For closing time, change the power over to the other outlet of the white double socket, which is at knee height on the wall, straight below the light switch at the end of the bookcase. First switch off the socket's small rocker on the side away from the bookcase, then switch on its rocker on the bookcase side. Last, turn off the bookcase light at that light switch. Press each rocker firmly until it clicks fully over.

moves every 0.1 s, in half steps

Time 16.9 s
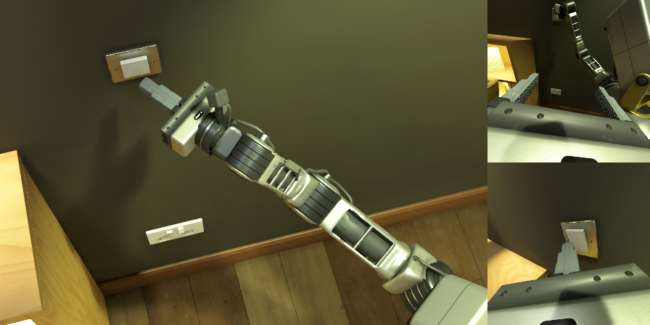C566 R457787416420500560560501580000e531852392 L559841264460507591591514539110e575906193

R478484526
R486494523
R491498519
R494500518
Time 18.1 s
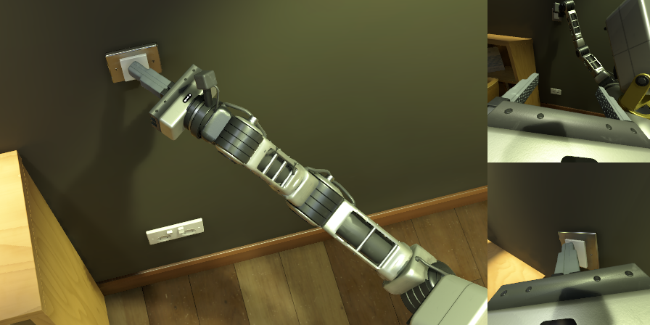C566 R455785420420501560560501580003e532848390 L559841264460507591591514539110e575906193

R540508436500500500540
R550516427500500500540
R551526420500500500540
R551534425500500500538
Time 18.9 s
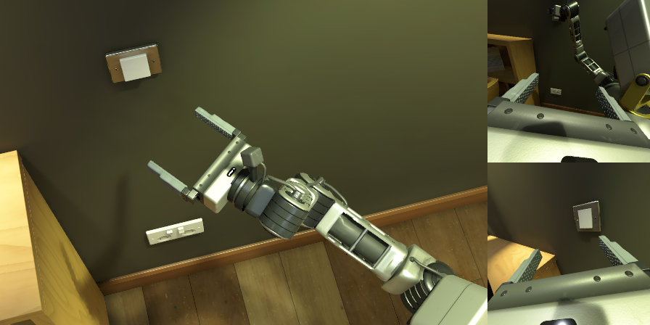C566 R472794393420500560560500580110e529858393 L559841264460507591591514539110e575906193

hold
R500500500
hold
hold
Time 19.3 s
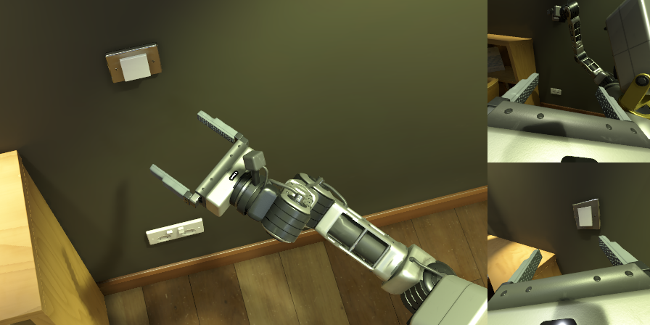C566 R472795393420500560560500580110e529858392 L559841264460507591591514539110e575906193

hold
hold
hold
hold
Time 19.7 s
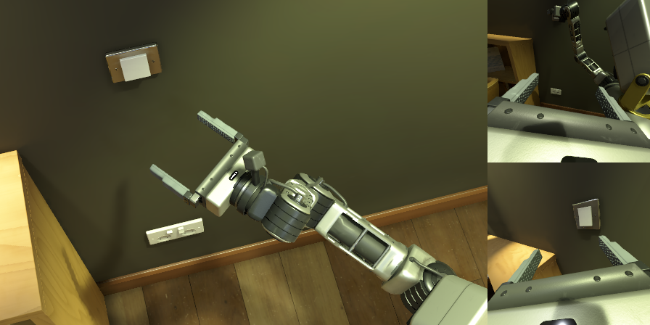C566 R472795393420500560560500580110e529858392 L559841264460507591591514539110e575906193

hold
hold
hold
hold
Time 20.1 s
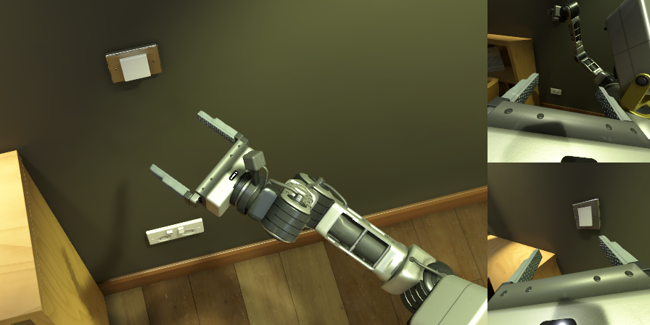C566 R472795393420500560560500580110e529858392 L559841264460507591591514539110e575906193

done
